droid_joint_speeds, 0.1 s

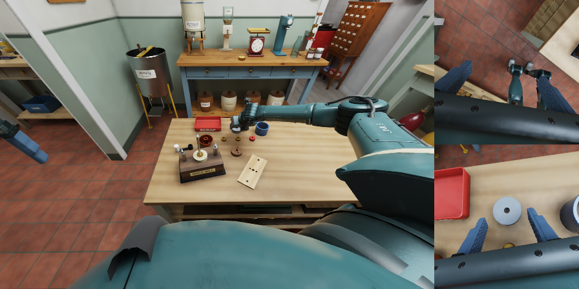R joints 75 54 -97 83 -133 47 65, 616 -368 51, 60 -14 -79, -24 -97 -1, 68. L joints 121 60 -104 106 -72 98 -135, 421 292 300, 0 0 -100, 0 -100 0, 110. Torso joints 402. Base. Head -23 46. Camera 104 -31 531, 64 -27 -72, -39 -92 0

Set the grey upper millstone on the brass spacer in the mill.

[-0.09, -0.21, -0.03, -0.43, 0.09, -0.23, -0.12, 0.38, 0.01, 0.01, 0.01, 0.01, 0.01, 0.01, 0.01, 0.00, -0.003, 0.000, 0.000, 0.00, 0.00, 0.00]
